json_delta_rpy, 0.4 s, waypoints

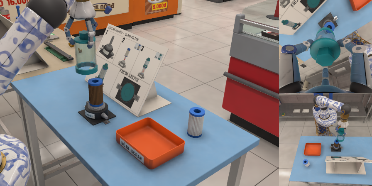R 574 6 1108, 0 -1 -100, -100 -1 0, 70, tips 0 -44 146, 37 21 146, -38 21 146. Base. Camera -310 -701 1498, 78 41 -48, 48 -88 2

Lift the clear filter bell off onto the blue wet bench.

{"arm": {"position": {"x": 1.2, "y": 90.2, "z": -14.3}, "rotation": {"roll": 0.3, "pitch": 0.0, "yaw": 10.0}, "grip": 0.39, "thumb": {"thumb_x": 0.0, "thumb_y": 28.4, "thumb_z": -8.6}, "index": {"index_x": -32.7, "index_y": -20.5, "index_z": -14.0}, "middle": {"middle_x": 33.5, "middle_y": -22.3, "middle_z": -14.5}}, "base": {"forward": 0.1, "left": 0.1, "turn_left": 0.0}}
